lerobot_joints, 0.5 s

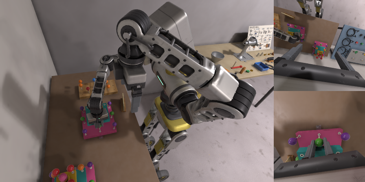R joints 77 16 -97 84 79 -79 152, 446 -25 101, 0 0 -100, 99 15 0, 26. L joints 166 30 -130 78 148 -112 37, 345 209 606, 0 0 -100, 0 100 0, 110. Torso joints 463. Base. Camera 451 529 962, -27 -65 -71, -95 29 9
{"right_j1.pos": 77.2, "right_j2.pos": 15.9, "right_j3.pos": -96.7, "right_j4.pos": 84.4, "right_j5.pos": 78.7, "right_j6.pos": -78.6, "right_j7.pos": 151.7, "right_grip.pos": 24, "left_j1.pos": 165.6, "left_j2.pos": 29.6, "left_j3.pos": -130.1, "left_j4.pos": 78.3, "left_j5.pos": 147.6, "left_j6.pos": -111.8, "left_j7.pos": 36.5, "left_grip.pos": 100, "t1.pos": 463.5, "forward.pos": 0.0, "left.pos": 0.0, "turn_left.pos": 0.0}

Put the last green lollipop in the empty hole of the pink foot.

{"right_j1.pos": 77.1, "right_j2.pos": 12.9, "right_j3.pos": -99.8, "right_j4.pos": 82.0, "right_j5.pos": 77.4, "right_j6.pos": -78.7, "right_j7.pos": 153.1, "right_grip.pos": 21, "left_j1.pos": 165.6, "left_j2.pos": 29.6, "left_j3.pos": -130.1, "left_j4.pos": 78.3, "left_j5.pos": 147.6, "left_j6.pos": -111.8, "left_j7.pos": 36.5, "left_grip.pos": 100, "t1.pos": 463.3, "forward.pos": 0.0, "left.pos": 0.0, "turn_left.pos": 0.0}
